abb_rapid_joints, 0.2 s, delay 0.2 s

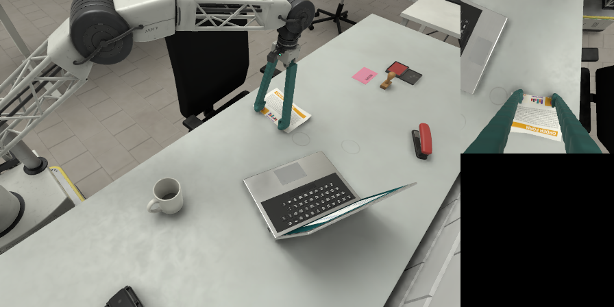R joints -65 52 46 0 82 159, 520 998 774, 0 0 -100, -100 7 0, 108. Torso joints 184. Camera 943 306 1535, -41 45 -79, 70 71 4
MoveAbsJ [-65.2,51.5,46.3,0.1,82.1,159.0], vmax, fine, tool0;
g_MoveTo 108.3;
Set_torso [184.3];

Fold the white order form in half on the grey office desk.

MoveAbsJ [-65.2,51.6,45.1,0.0,83.4,159.0], vmax, fine, tool0;
